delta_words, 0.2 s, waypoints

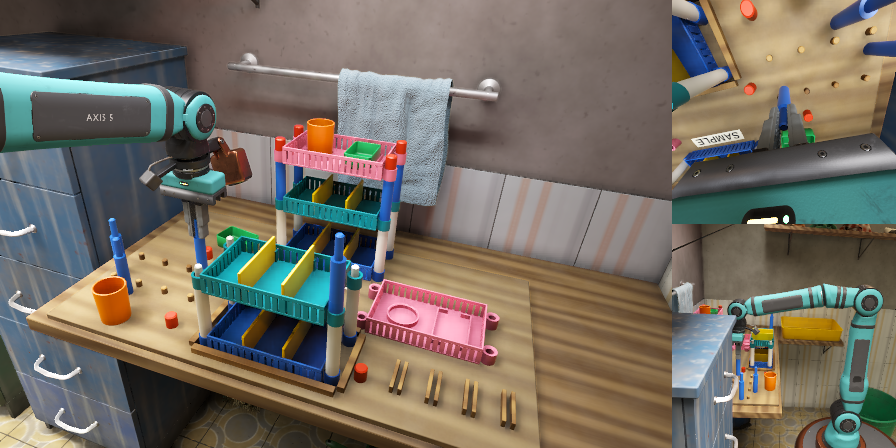R -244 432 739, 0 100 0, -94 0 33, 11. Camera 563, 2 48 88, 100 -5 0

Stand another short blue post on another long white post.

R right 68 up 71 near 28 tipaway 0 close 11
